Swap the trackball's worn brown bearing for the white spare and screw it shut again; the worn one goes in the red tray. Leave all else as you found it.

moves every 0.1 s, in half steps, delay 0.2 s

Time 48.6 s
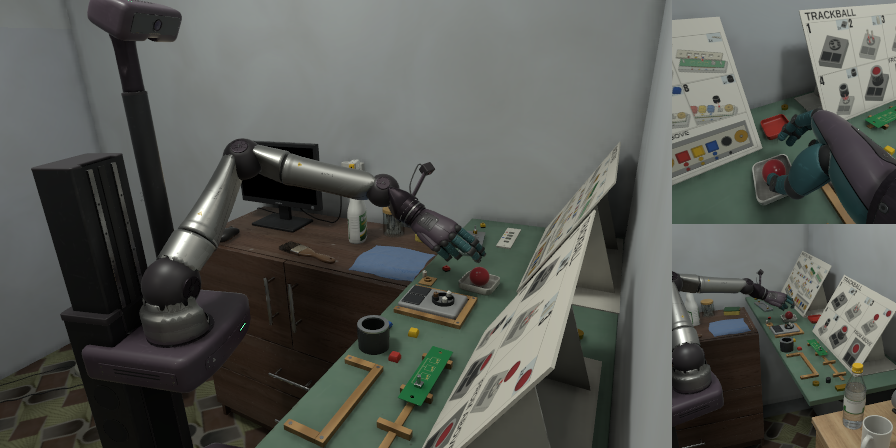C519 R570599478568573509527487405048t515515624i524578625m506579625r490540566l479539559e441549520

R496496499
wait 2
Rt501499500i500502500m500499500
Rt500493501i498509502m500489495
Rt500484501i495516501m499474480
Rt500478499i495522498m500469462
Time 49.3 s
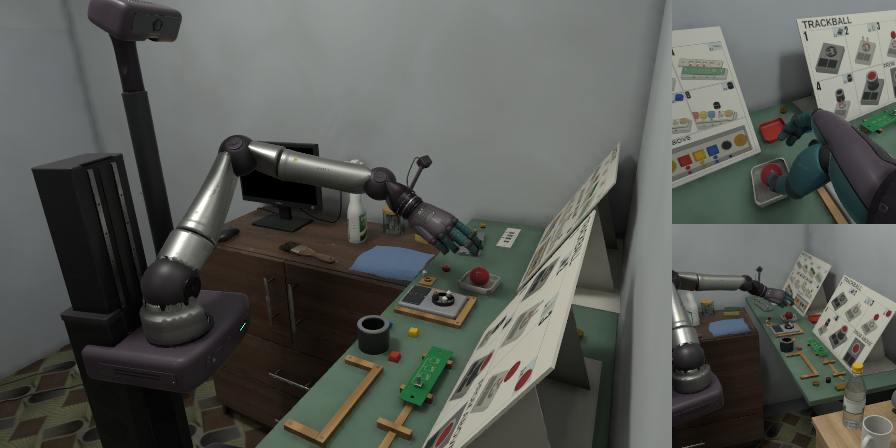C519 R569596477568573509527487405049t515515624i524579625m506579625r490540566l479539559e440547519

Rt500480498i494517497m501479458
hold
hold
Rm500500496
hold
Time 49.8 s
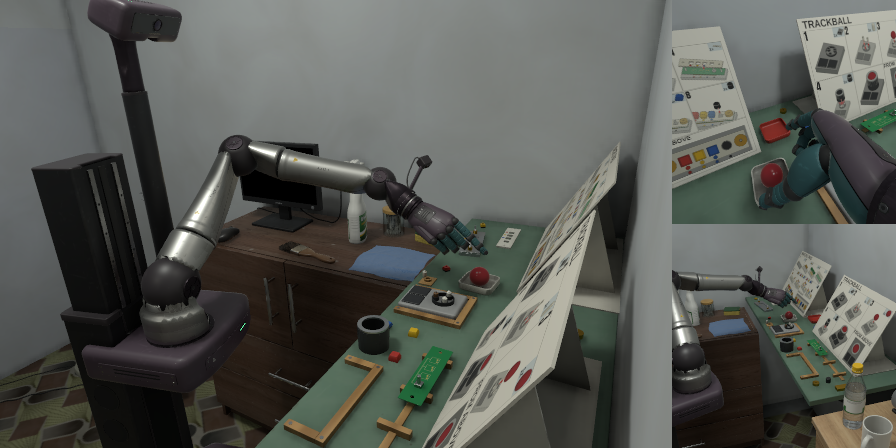C519 R569596477568573509527487405070t515489623i516605624m506544578r490540566l479539559e440547519

Rm500500499
R495498496501502503500t500515502i499490502
R489500490505506510500t500517499i499489501
R478500478509514522500t500515497i500487500
R465504465512524538500t500510490i500489492
R455504453515534549500t501511485i500487485
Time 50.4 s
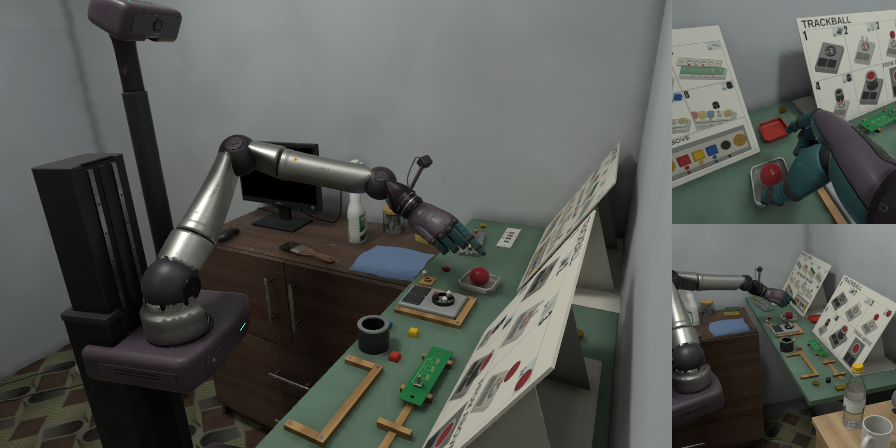C519 R568596477567574509526488404055t515500624i515596626m506544574r490540566l479539559e440547519

R446506446516542560500t501511487i501489484
R441508442516548566500t502513492i502490490
R440510440512552570500t501510497i502490497
R442516440507552568500t501510499i501488500
R446526446502548562500t500500499i500499499r500500499
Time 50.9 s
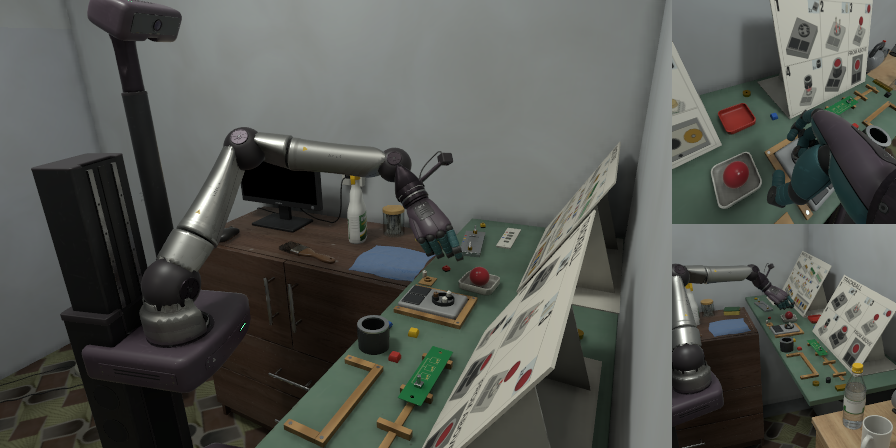C519 R559598468541591504504503400026t516519607i516576608m506544574r490540566l479539559e447542510

R456536456500538549500t500496500i501497500r500501500
R470540471499526534500t500501500i500499500
R482536483500514519500t500498500i501494499m500500499r500500499
R490522492t500501500i500497500m499500500r500499500
R495510496t500501500i500499500m500500501
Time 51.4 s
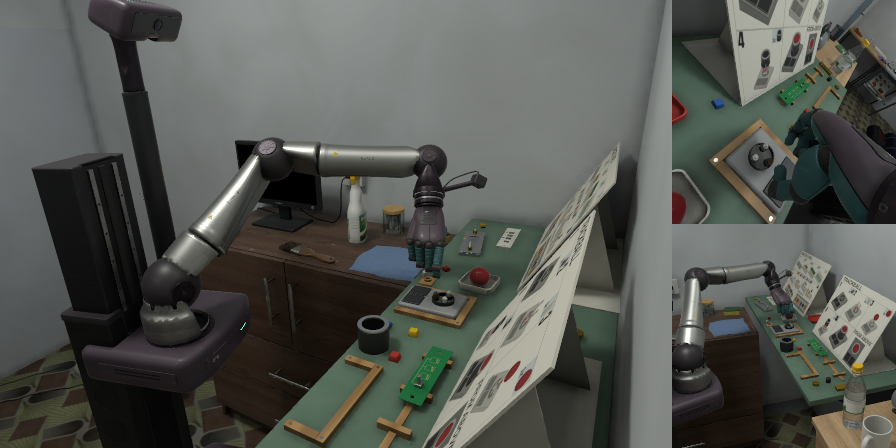C519 R548604458504600500473501404017t517524607i518567608m506544574r490541566l479539559e464548503

R497502497t500504499i500499499m500500499r500500499
Rt500502500i500499500m501500500r500501500
Rt500502499i500497499m500500499
R498500499t501502501i500501501m500500501r500500501
R500512500t500502500i500499500
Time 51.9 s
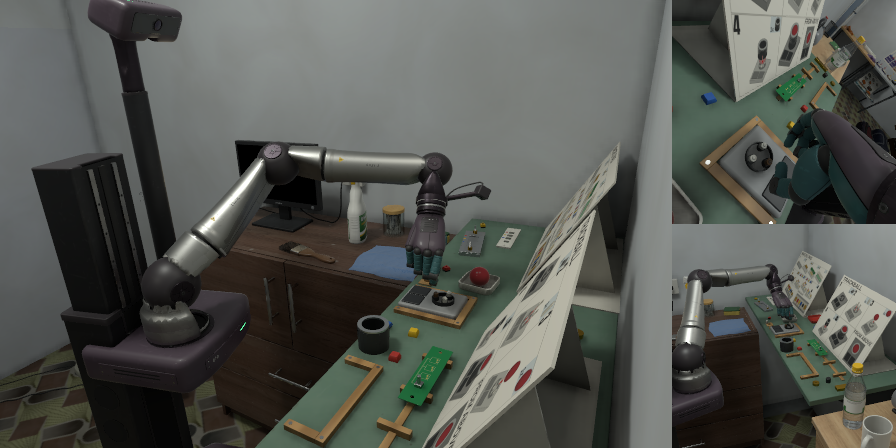C519 R547607457500600500470500404012t517527606i518564607m507543573r490540565l479539559e466550503

R501526503i500501501
R501540504t500501500i500501500
R499544502
R497538501
R498528499
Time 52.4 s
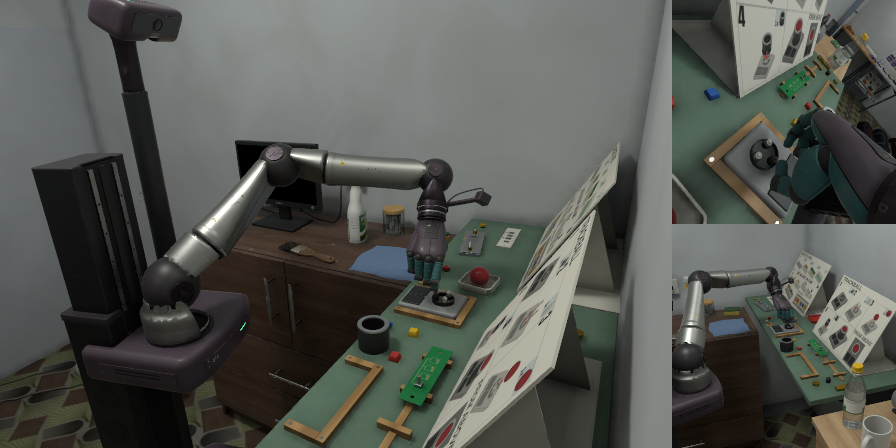C519 R547611458500600500470500404010t517529606i518564608m506543574r490540566l479539559e466551503

R498520499
R498516499
hold
hold
hold
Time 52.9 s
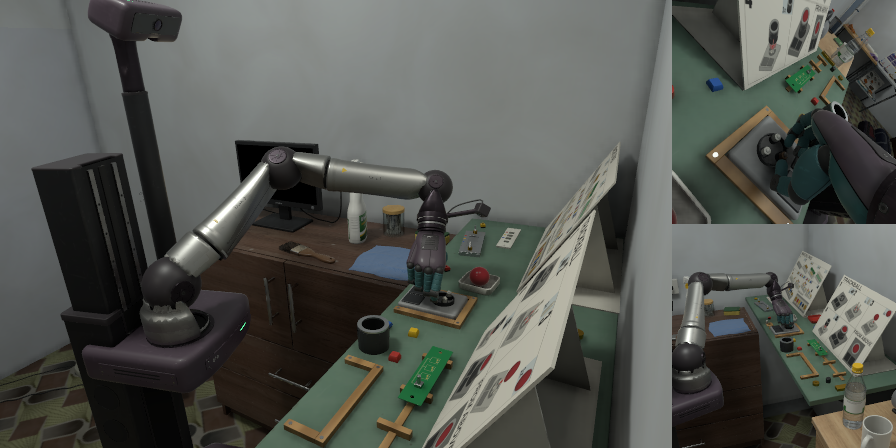C519 R548617458500600500470500404010t517530606i518565608m506544574r490540566l479539559e467553505

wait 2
Rt500505500i500496501
hold
Ri500495500
Ri500495500
Rt500501500i501495500
Rt500501500i501495500
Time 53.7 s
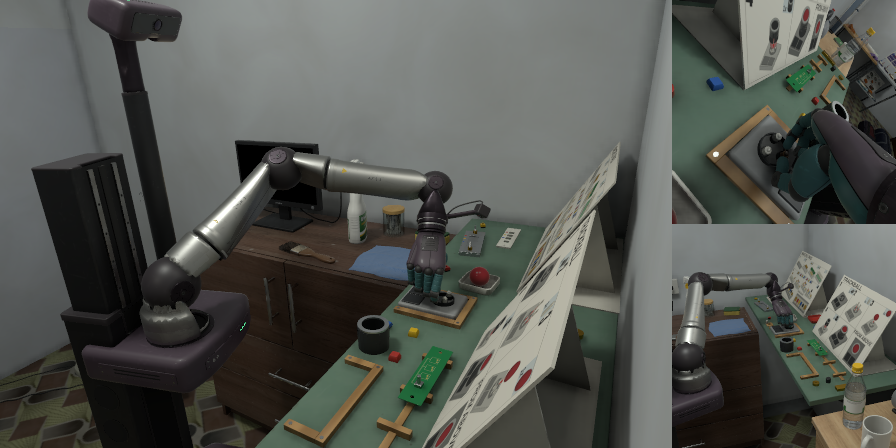C519 R548617458500600500470500404003t517534606i518561608m506543574r490540566l479539559e467554505

Rt500498500i500499499
Rt500501499i500497498m500500499r500500499
R498500499t501503498i501495497m500500497r500500497l500500498
Rt501505498i501494497l501500497
R498496499m500500497r500500497
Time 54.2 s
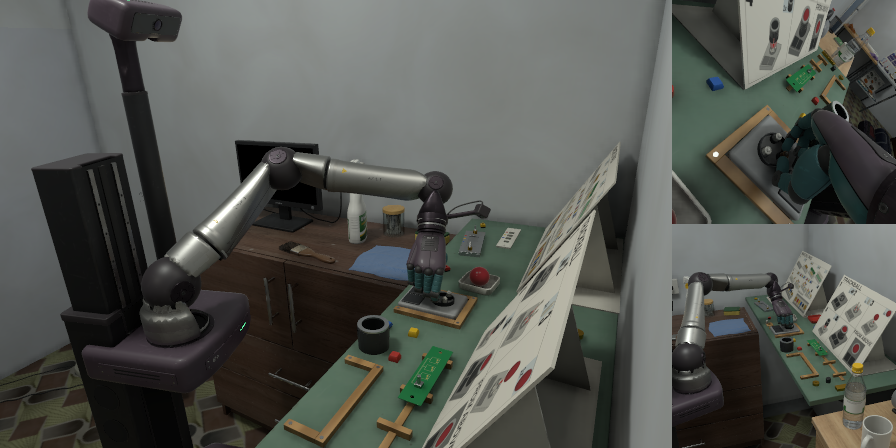C519 R548617458500600500470500404002t517534606i518557608m506544574r490540566l479539559e467554505

R498490499t500505498i501493497m500500497r500500497l501501497
R498484499m500500497
R498478499t500506498m500500497r500500497l500500498
R496476499m500500497r499500497l500500498
R496470499
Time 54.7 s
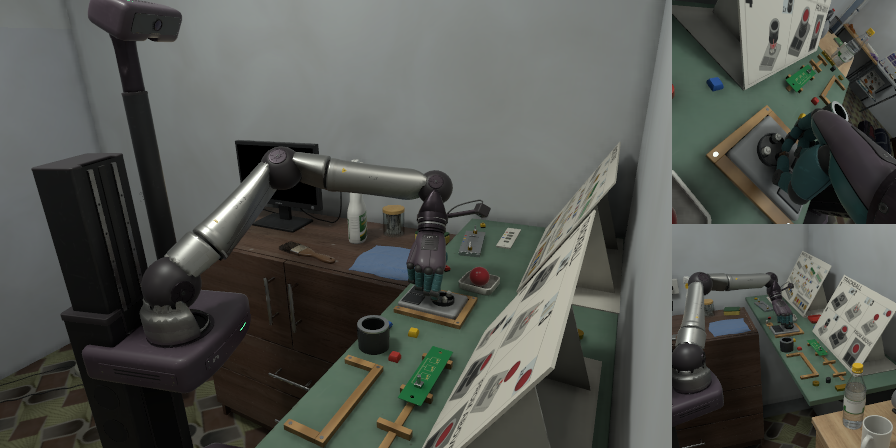C519 R547617458500600500470500404000t518535606i519556608m507544569r491540561l479540555e467553504

R497466497t501506497m500500497r500501498l500501498
R499464497
R499470497
R498480499m500501498r499501499l500501499
hold
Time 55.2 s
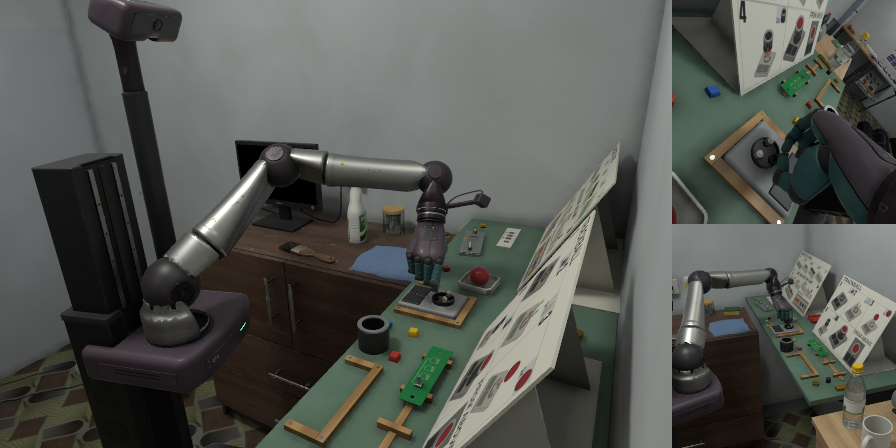C519 R547611458500600500470500404000t518535606i519556608m507544565r490541558l479540552e466551503

hold
Rr500501499
hold
R499496497
R504488495501498498500
R513478494501494496500
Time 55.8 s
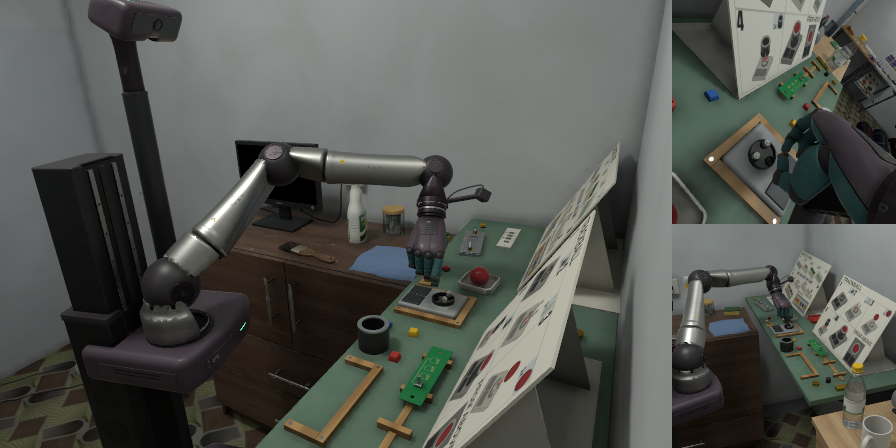C519 R547609458500600500470500404000t518535606i519556608m507545563r490542556l478541551e466551503

R534472488505484491500
R554472484510472484500
R577478479511460480500
R592482476510450478500
R603488476505442480500
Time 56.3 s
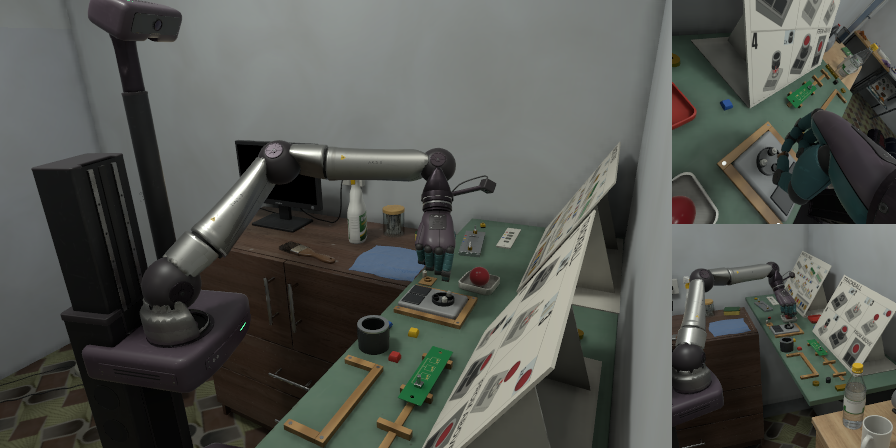C519 R554605457505600503480504402000t518535606i519556608m507545563r490542556l478541551e467549501

R607494477498438487500
R608502481492434493500
R605510483487432500500
R604514485485432506500
R600516485484432509500
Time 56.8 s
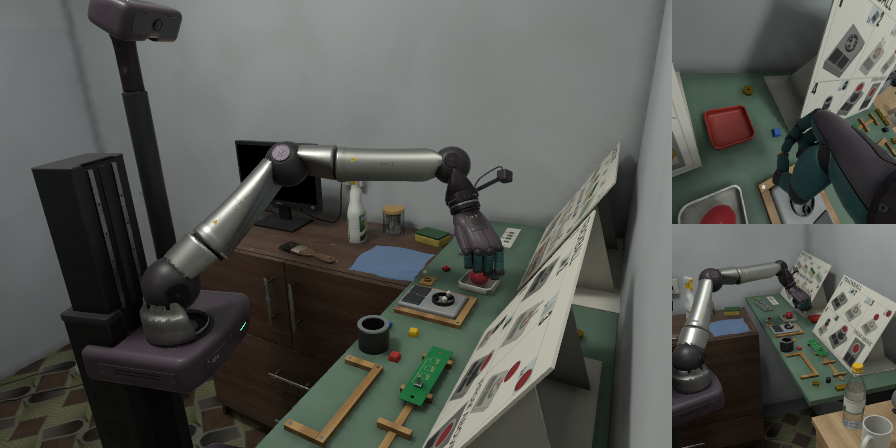C519 R575603452511599508521505402000t518535606i519556608m507545563r490542556l478541551e472548492

R592520489485436512500
R579522491488444511500
R558526492493458508500
R535528495496474505500
R516522497499486502500
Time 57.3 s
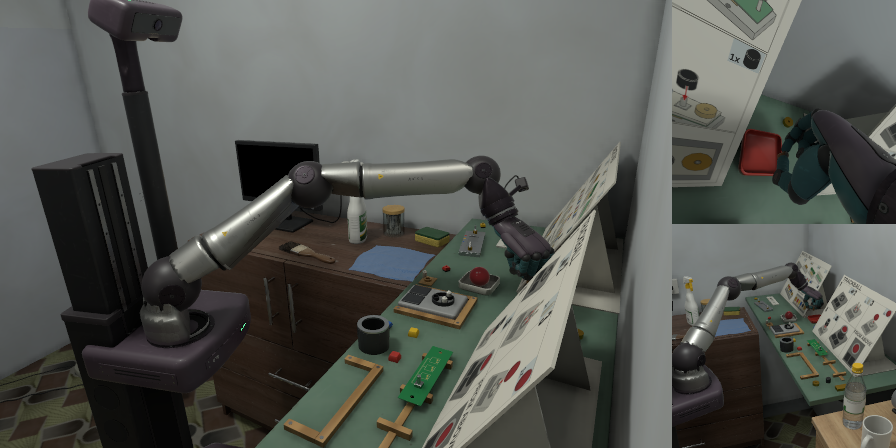C519 R594607450502600501560500420000t518535606i519556608m507545563r490542556l478541551e484558480

hold
hold
hold
hold
R497514495
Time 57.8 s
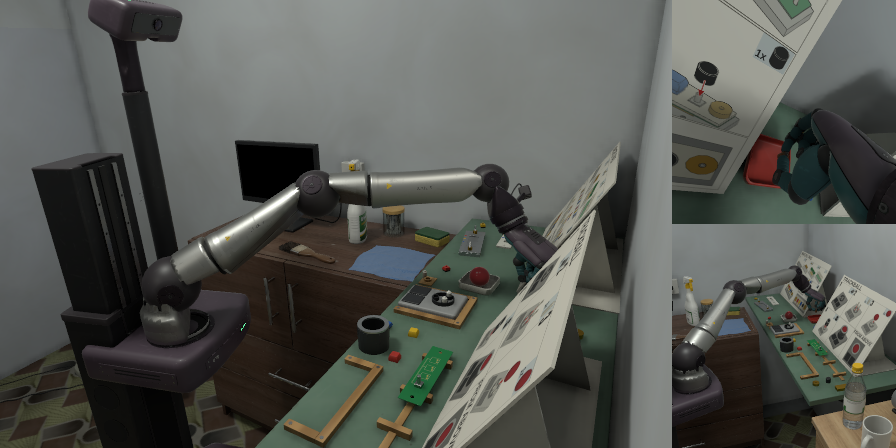C519 R597611449500600500567500426000t518535606i519556608m507545563r490542556l478541551e488562476

R496530492
R497544490
R496546492
R496540494
R495530496
R497518497
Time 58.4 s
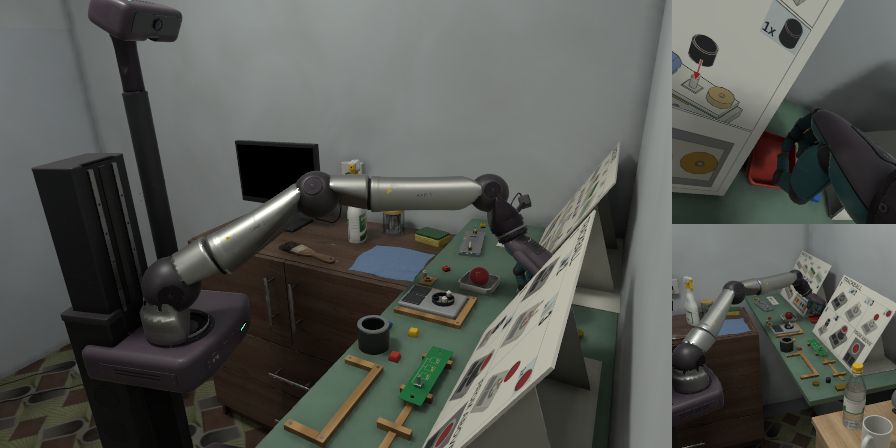C519 R597616448500600500567500426000t518535606i519556608m507545563r490542556l478541551e488563477

hold
hold
hold
hold
Rt500503499i500497498
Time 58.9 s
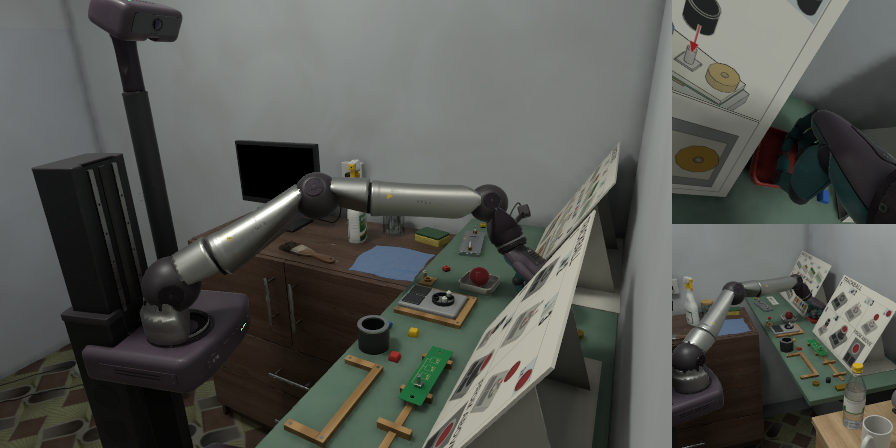C519 R597621448500600500567500426000t518535606i519556608m507545563r490542556l478541551e488563478

Rt499500500i500499500
Rt500498500i500502500
Rt500496500i499504500
Ri500503500
hold
R498494499i500502500
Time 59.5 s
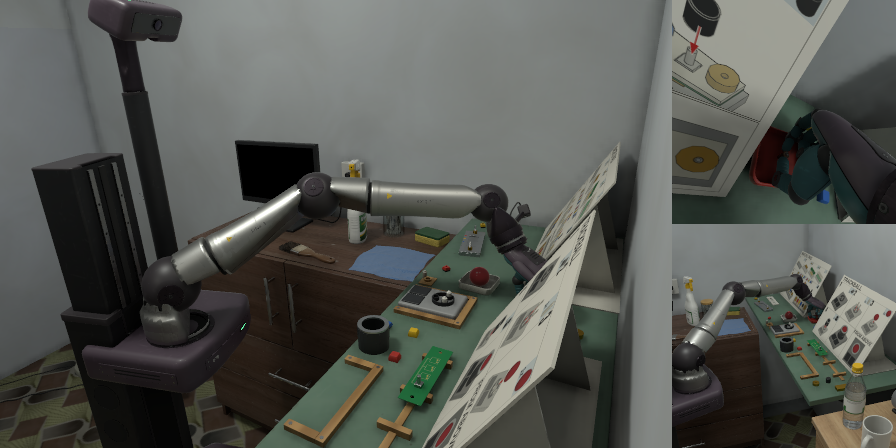C519 R597620448500600500567500426003t517533606i518558608m507545563r490542556l478541551e488563478

R498482499
R496462499i499502500
R496440499t500501500i499502500m500499502r500499502l500499501
R488428504499506496500m500499506r500500504l500499503
R474428514499516491500i500501500m500498507r500499503l500499503e475472532
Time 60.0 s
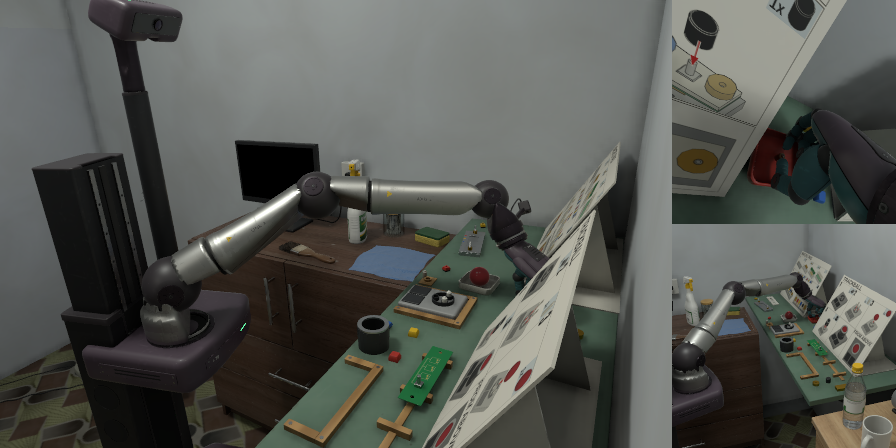C519 R597617448500600500567500426006t517531606i518560608m507545563r490542556l478541551e488563478

R452438530499532483500m500499507r500499506l501499505
R430452544501546477500m500500505
R414462553504558470500m500501504r500500504l500500503
R404470558506564468500r500500502l500500502
R399476563511566468500r500500502
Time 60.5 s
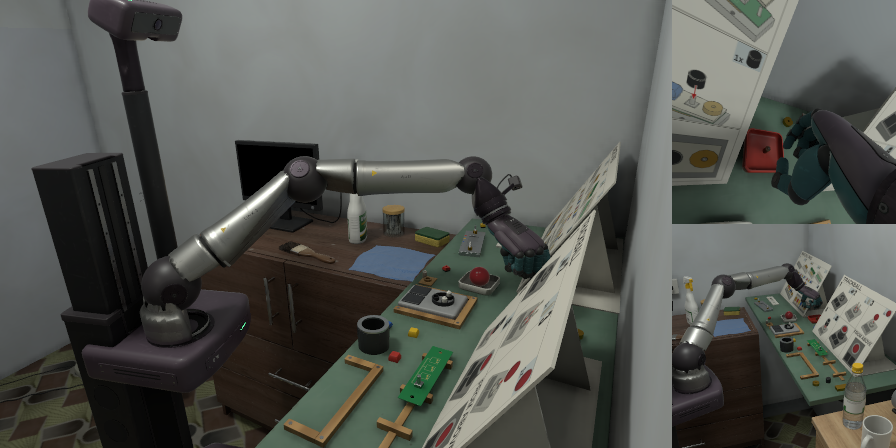C519 R590605453509600499553495415005t517532606i518562608m507543572r490540564l479540557e481556485

R395480568513566473500
R393488574513560479500l500500501
R391494584511554491500
R393504591510540508500
R398516594506524525500
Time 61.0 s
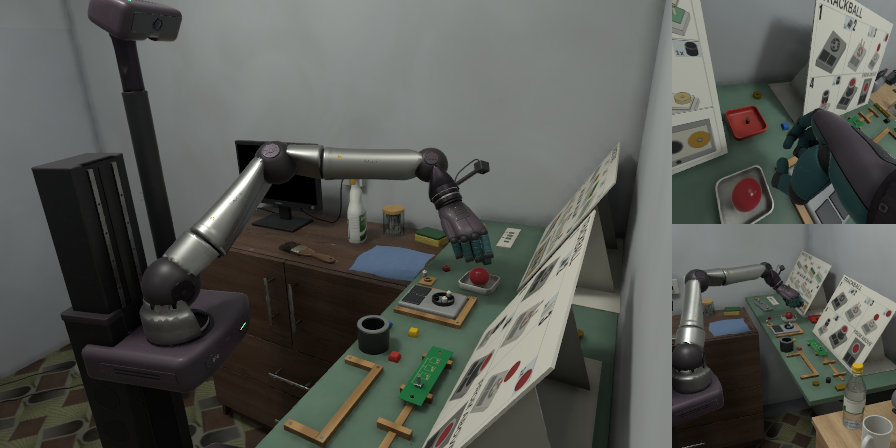C519 R571601467529596499510495401005t517532606i518562608m507543574r490540566l478539559e464550505

R408526591504510539500
R419534584502502545500
R437536567502498539500
R457538547501498528500
R475530525501498517500
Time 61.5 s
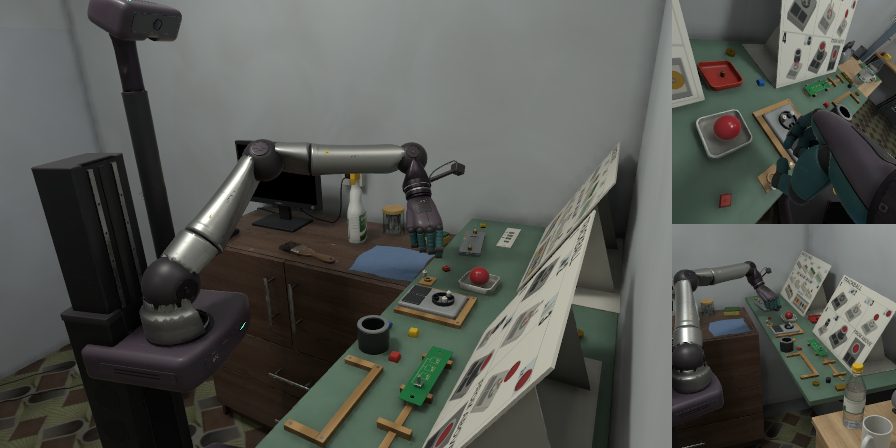C519 R552605485511599499497499400005t517532606i518562608m507543574r490540566l478539559e456550512

R485520512
hold
R496502499
hold
hold
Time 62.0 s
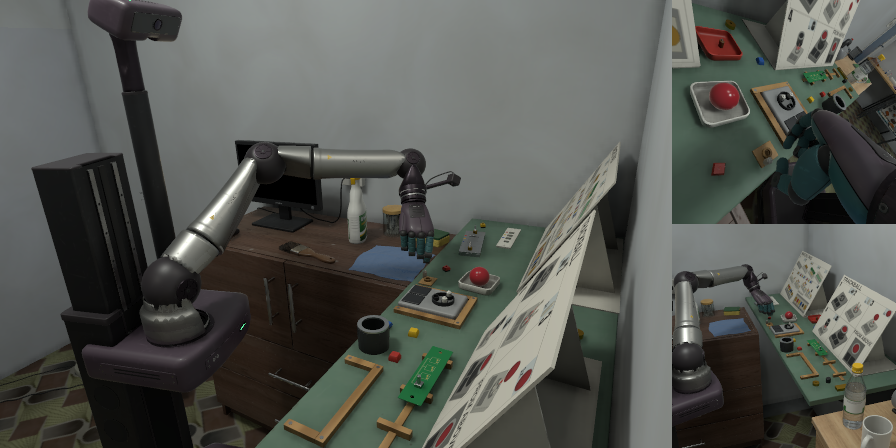C519 R547610490501600499498499400005t517532606i518562608m507543574r490540566l478539559e456552513

hold
R498514499502500501500t500497501i499503500
R500530500e506516508
R500544500t500497500i500502500e507522511
R498544499502500501500e504522512
R498536499e503516510
R496528499
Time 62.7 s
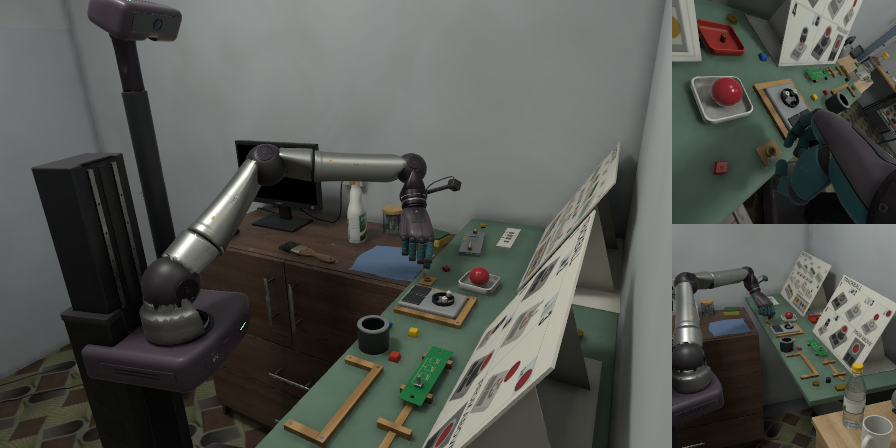C519 R547614490500600500498500400009t517530607i518564608m507543574r490540566l478539559e457553514

R498520499
R498516499
R498510499
hold
hold
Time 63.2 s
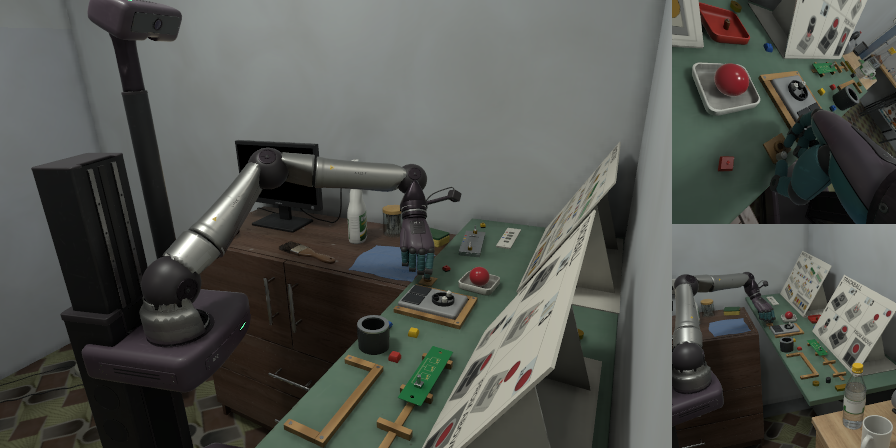C519 R547620490500600501498501400010t517529606i518564608m507543574r490540566l478539559e457556515

hold
Rt500505500i500495500
hold
Ri500495500
Rt500502500i501495500
Ri501495500
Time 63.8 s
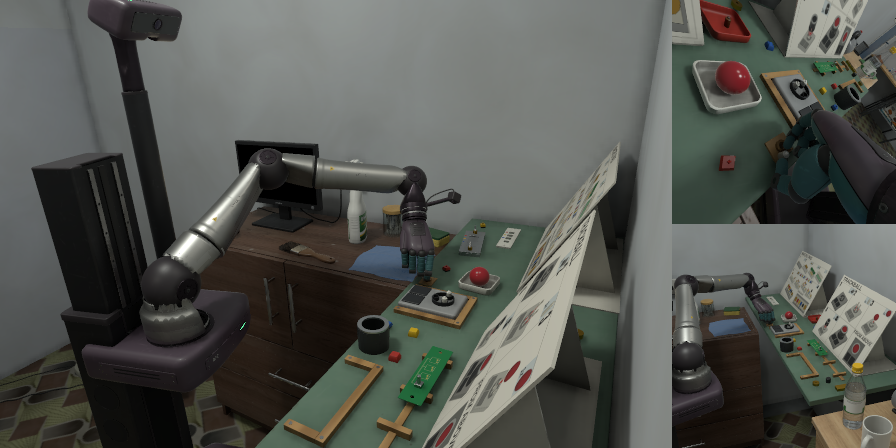C519 R547621490500600501498501400005t517532606i518561608m507543574r490540566l478539559e457556516

Rt500502500i501495500
Rt500499500i500498499
Rt500501498i500497497m500500499r500500499l501500499
Rt501504497i501495496m500500497r500500497l501500497
Rt501505497i501493496
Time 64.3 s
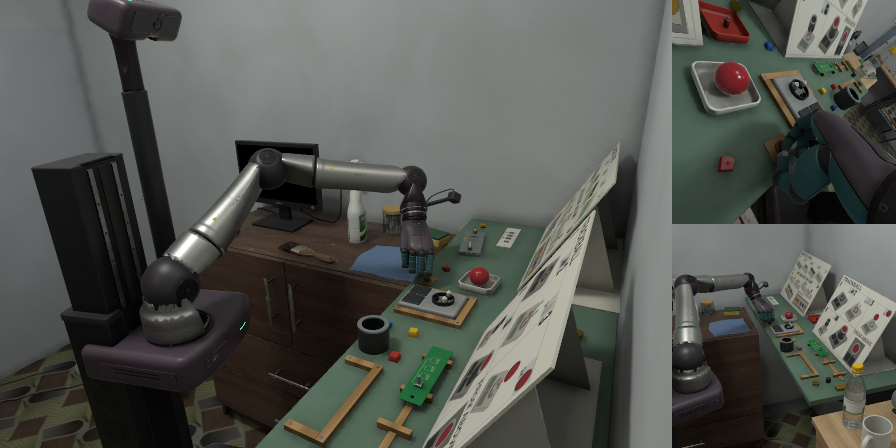C519 R547621490500600500498500400001t517534607i519557609m507543574r490540566l478539559e457556516

Ri501495497m500500497r500500497l501500497
R496490499t501505499i501494498m500500497r500500497
R497482497m500500497l500500498
R498472499m500500497r500500497l500500498
R499466497
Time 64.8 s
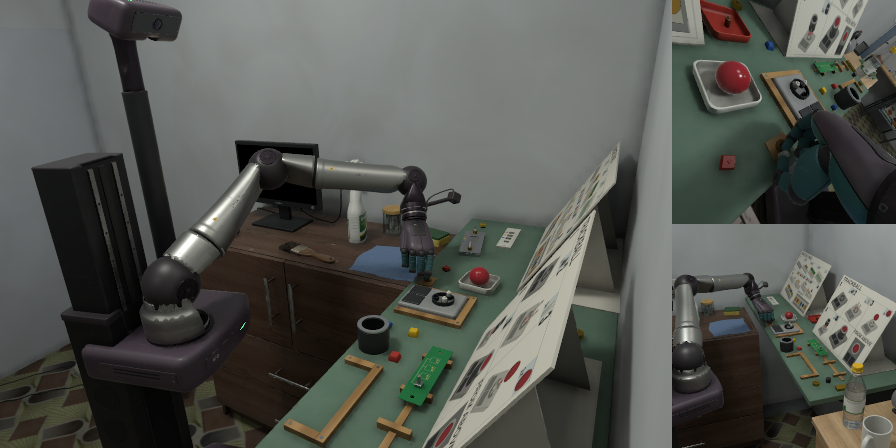C519 R547621490500600501498501400000t518535605i519556607m507544570r490540562l479540556e457556516

R499454497t500506497m500500497r500501497l500501498
R497442495
R498440482500504500500m500500497r500501498l500501498
R497446465500508500500
R498460438500514500500
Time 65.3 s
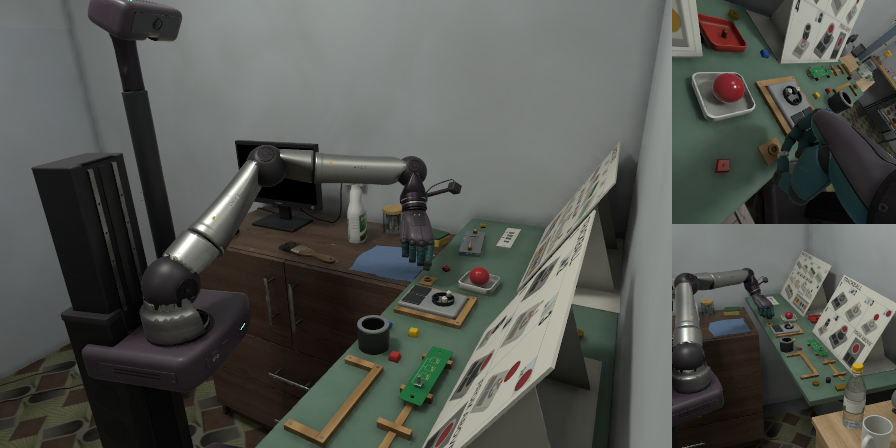C519 R547614490500600501498501400000t517535606i519555608m507544565r490541558l479540553e457553514

R499474415500520500500m500501499r499501499l500501499
R498488400500524500500
R499498392500526500500
R499502392500526500500
R497502398500526500500
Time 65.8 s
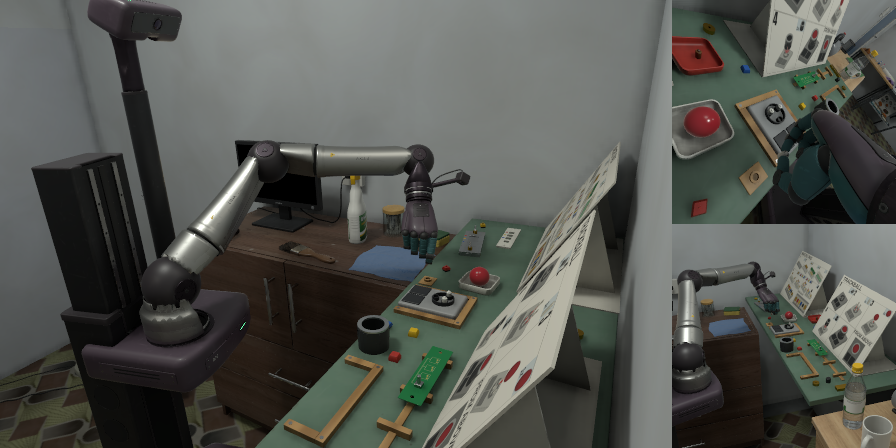C519 R547606478500600500488500401000t517535606i519555608m507545563r490542556l478542551e459550509

R497502415500522500500
R496500437500516500500
R498500463
hold
hold
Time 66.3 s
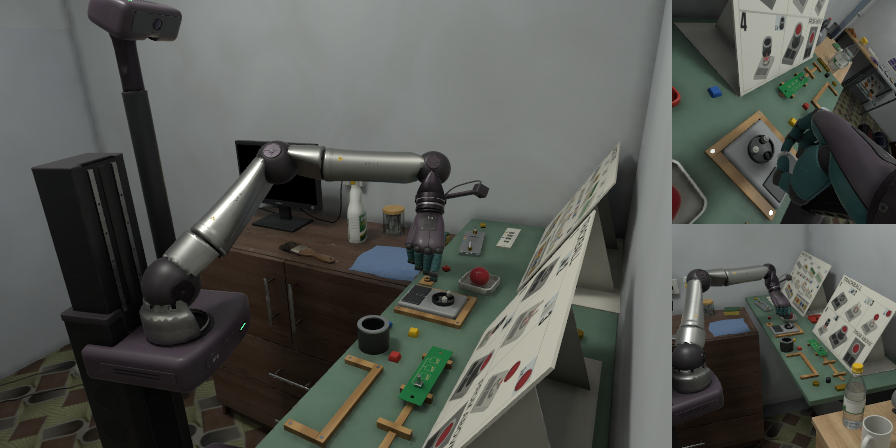C519 R547607459500600501472501404000t517535606i519555608m507545563r490542556l478542551e465550503

hold
hold
R498506499508500496500
R498514499519500494500
R498524499529500489500
R496532499535500489500e493474478
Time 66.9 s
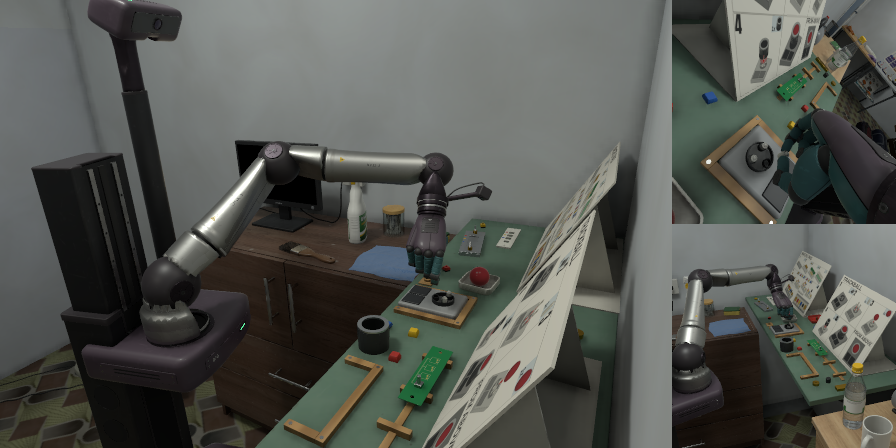C519 R547607458500600501471501404000t517535606i519555608m507545563r490542556l478542551e466550502

R497532501531500489500
R497530501522500493500
R498518499
hold
hold
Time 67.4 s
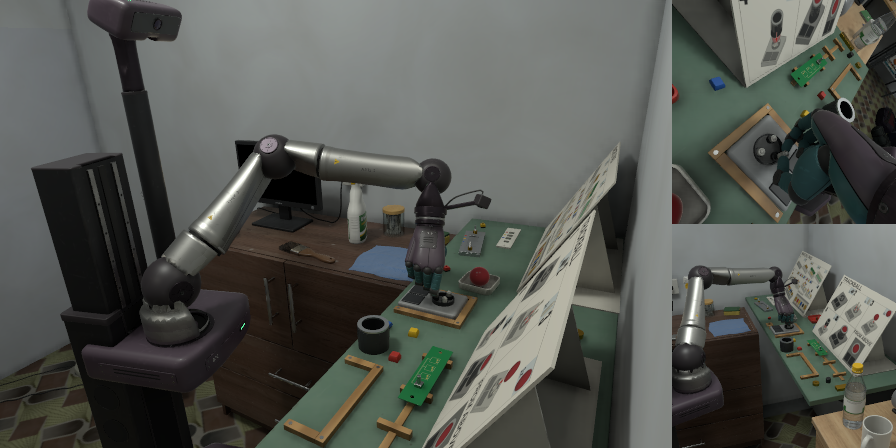C519 R547613459507598521471522407000t517535606i519555608m507545563r490542556l478542551e465545499

R498500499
hold
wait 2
R496502499502500501500
R496506499
R497508497
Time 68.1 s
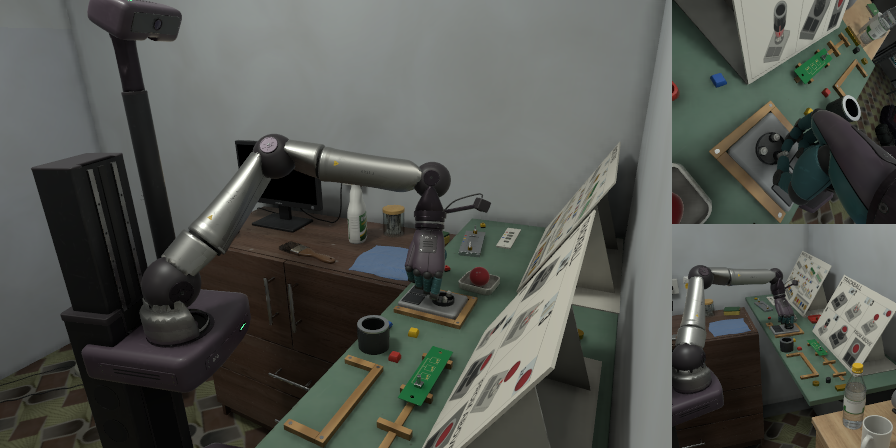C519 R548615459507597522471524407000t517535606i519555608m507545563r490542556l478542551e465545499

R497506495
R496504494
hold
R497500497489500502500
R498500499479500506500
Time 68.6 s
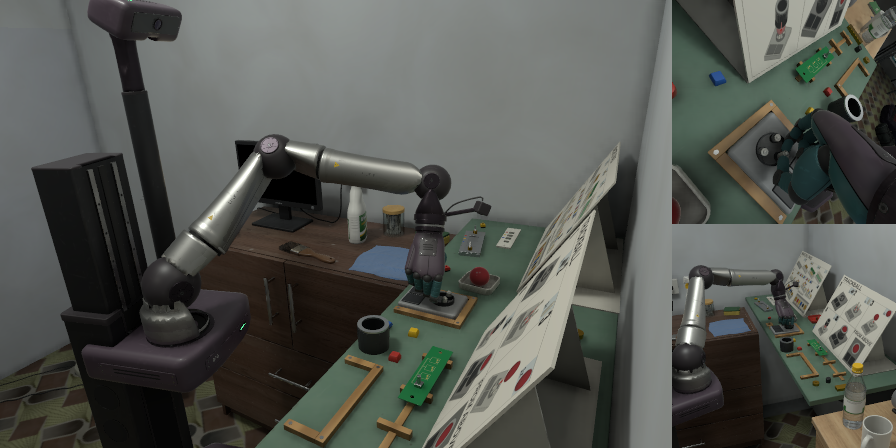C519 R547616458507597523471524407000t517535606i519555608m507545563r490542556l478542551e465545498

R499500502470500509500
R501500504467500510500
R501502504470500509500
R499506504472500507500
R499504502481500506500
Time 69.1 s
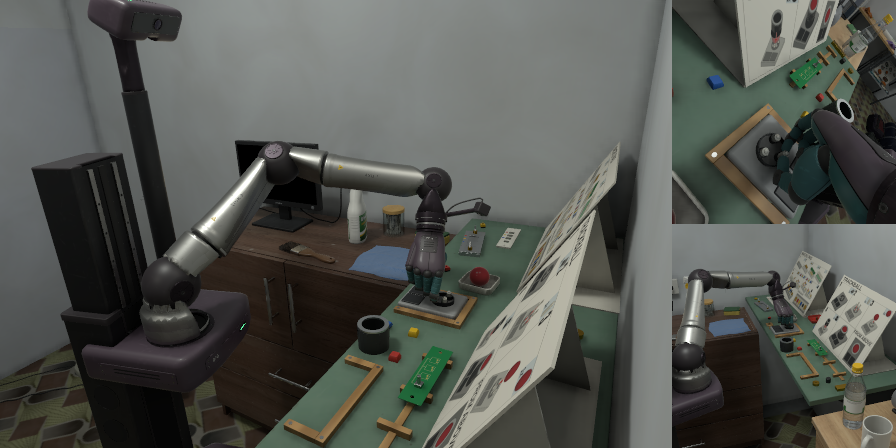C519 R547616458502600508471508405000t517535606i519555608m507545563r490542556l478542551e466550502

R497502501
hold
hold
Rt501504498i501495497r500501500
Rt500501499i500498499
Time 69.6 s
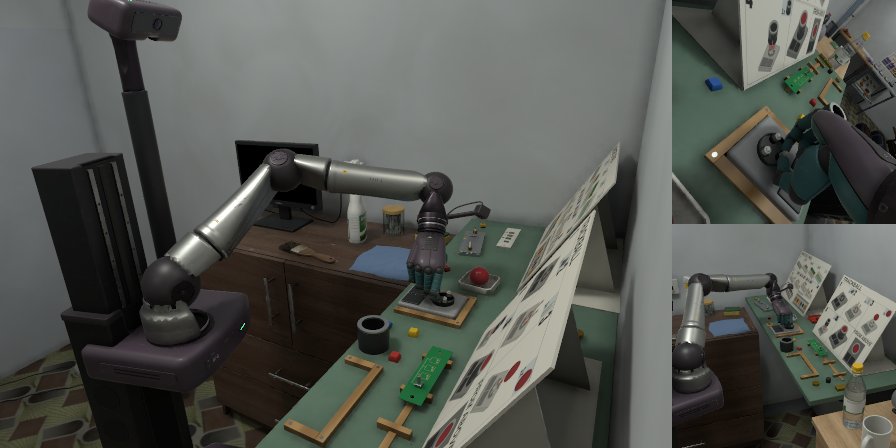C519 R547617458499600497471497404000t517535606i519555608m507545563r490542556l478542551e467555506

Rt500499500i500501500r500499500
Rt500497500i500503500r500499500
Rt500495500i500505500
Rt500493502i499509500m500499505r500500503l500498504
Rt500494502i499507500m500498507r500499504l500499503
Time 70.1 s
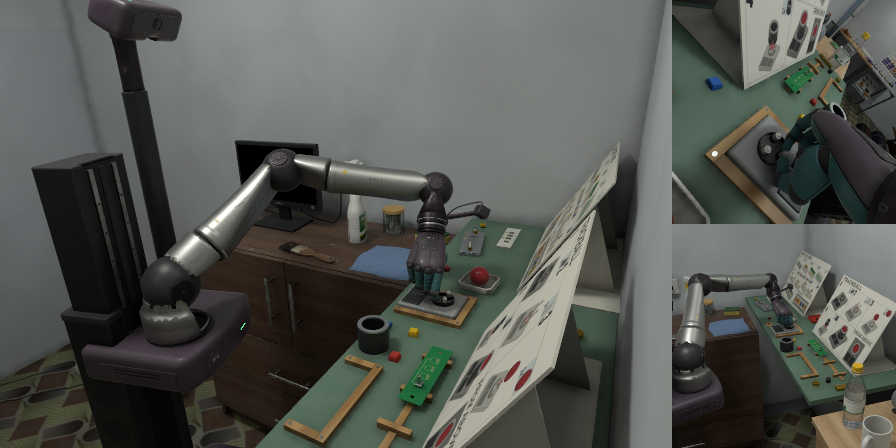C519 R547617458498600497471497404003t517533606i519557608m507545563r490542556l478542551e467555506

Rt500495501i499503500m500499507r500499507l501498506
R498498499t500499500m499500507r500499507l501499506
R498488499t500503499i500497499m499501504
R498474499t501506498i501495498m500501499r500500499l501500500
R497454497501500498500t501507498i501494498m500500497l501500497
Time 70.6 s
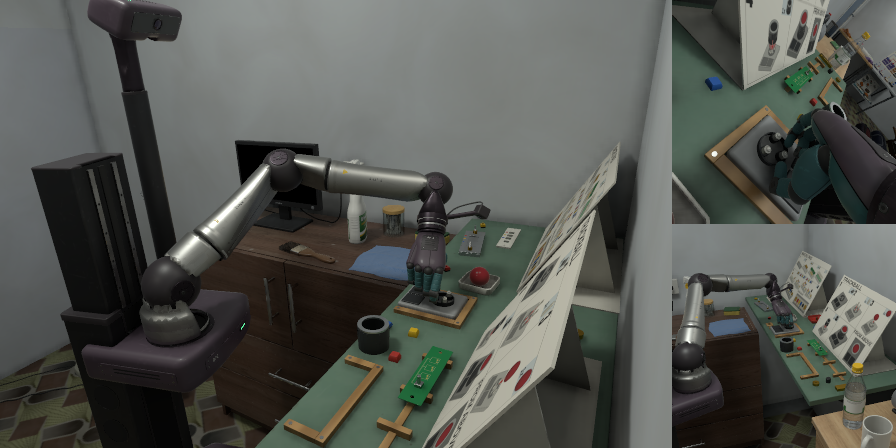C519 R547617458499600497471497404012t517527606i518564608m506543573r490540565l479539558e467555506

R496442494503500499500m500500497r500500497
R496440492505500497500t499498502i499504502m500500502r500500502l500500502
R496448492t499496502i499505502m500499503r500500502l500500502
R496464494504500499500r500500502
R497480497503500499500m500500502r500500501l500500501
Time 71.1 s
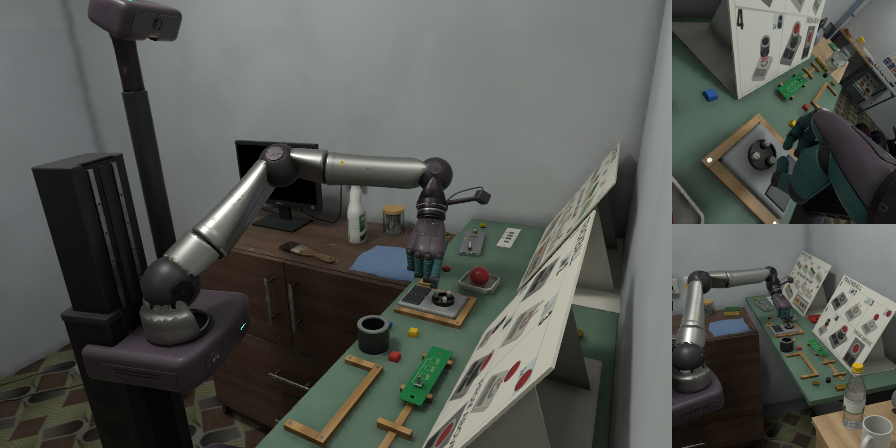C519 R547608458499600499471499404005t518532606i518561607m506543571r490540564l479539558e466551504

Rr500500501
Rm500501501l500500501
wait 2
Rt500499501i500501502m500500501
Rt501494509i499509511m499500511
Rt501481517i499523517m498514535
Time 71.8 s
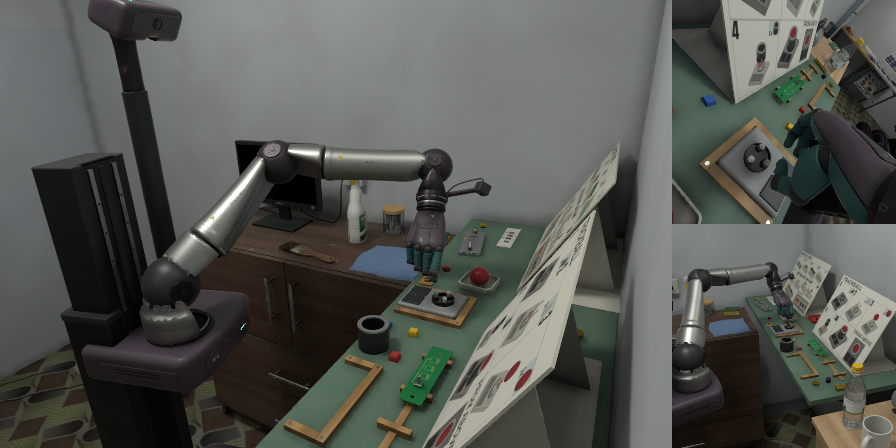C519 R547605457500600500471500404009t517530606i518564608m506543574r490540566l479539559e465549502

Rt500469516i502534513m499537546
Rt500467507i506529504m499558535
Rt499479501m502549515
Rt498490499i505506499m502523503
Rt497495498m501509499
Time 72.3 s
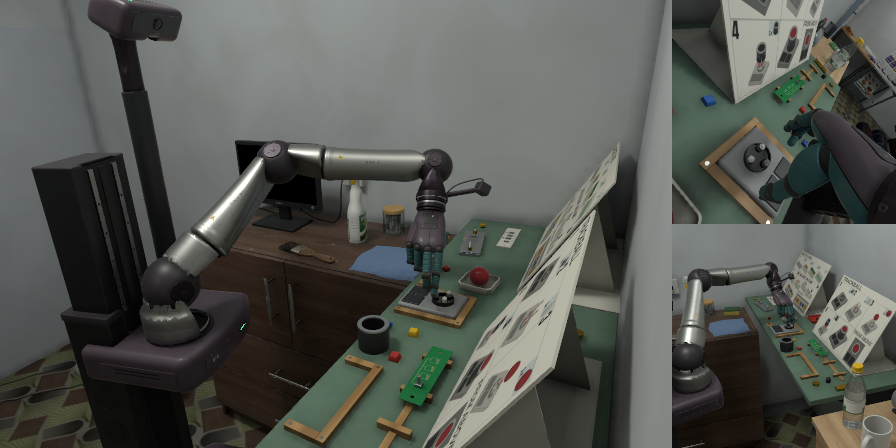C519 R547605457500600500471500404086t518495625i521602625m505590626r490540566l479539559e465549502

Rt498497499
Ri500501500
R498494499t500515502i500491501m500491500
R499482502501498496500t500518502i500488501m500488500
R506468506501492490500t500515501i500488500m500488500
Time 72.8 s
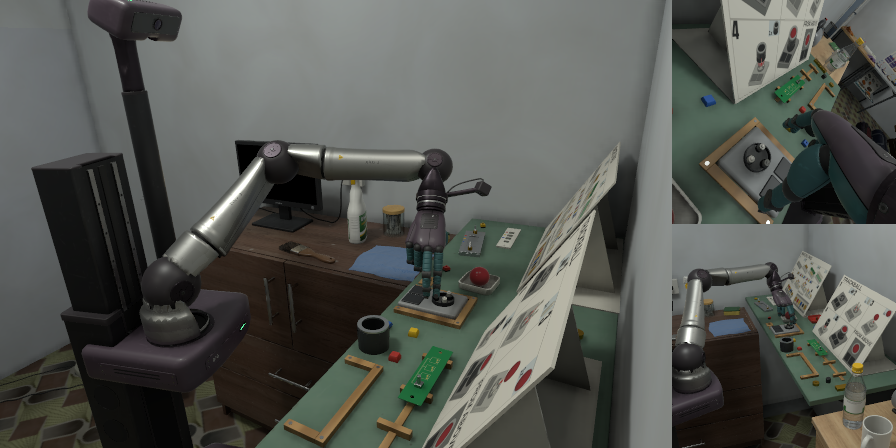C519 R547605457500600500471500404096t515488623i524604625m506606625r490540566l479539559e465549502

R515462518501480477500t500511500i500490500m500488500
R526462530501470465500t500505500i500490500m500488500
R534468543500460449500t500505500i500496500m500495500
R540476550499454441500i500497500m500496500e407466538
R545482555495450435500t500503500i500500499m500499500e406476542
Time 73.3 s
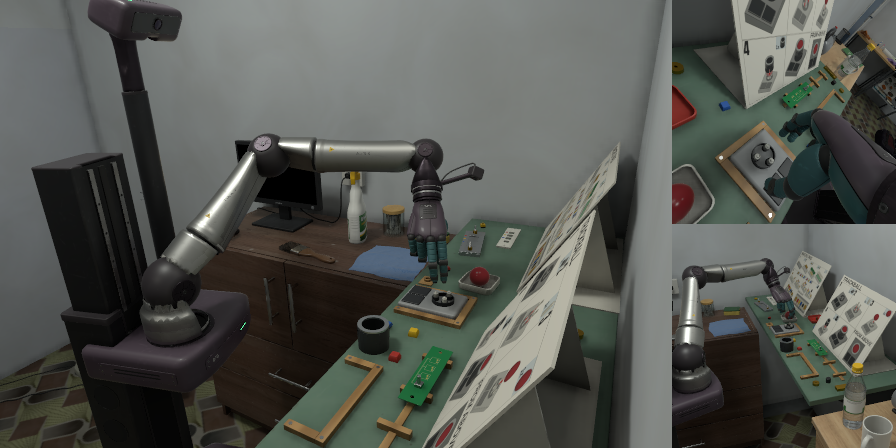C519 R551599461513599502482504402060t515509625i524584626m506585625r490540566l479539559e461545503

R547486556489450433500t500501500i500499500m500498500
R547490554486454434500t500502500i500499500m500498500
R545500549484460440500t500499500m500499500
R539514541486468449500
R530528531488478462500
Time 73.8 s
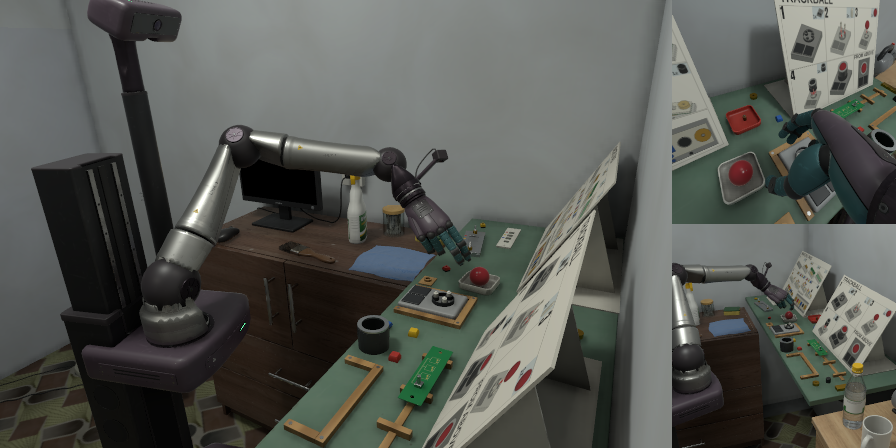C519 R562596472552585507516499401055t515512625i524583626m506582625r490540566l479539559e443541511

R521536518493488477500
R512534508496494488500
hold
hold
hold
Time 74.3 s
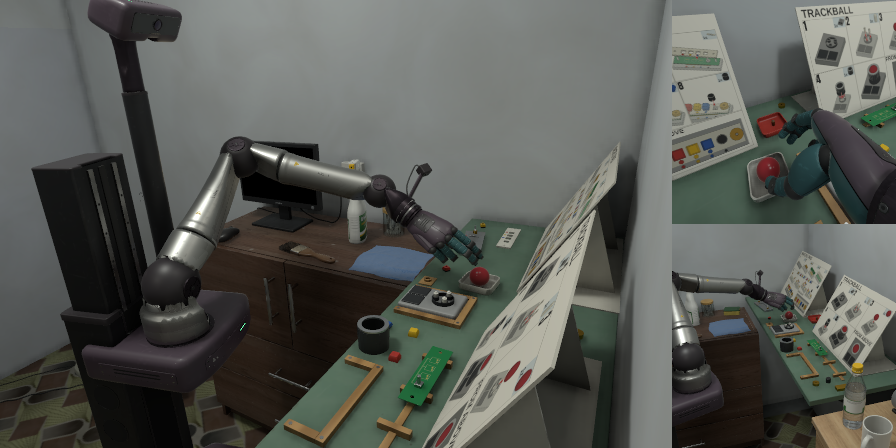C519 R568601477567573509527487405056t515511625i524583626m506582625r490540566l479539559e440548520

hold
R508514501
R518530502
R528546503
R530554504
R527550503
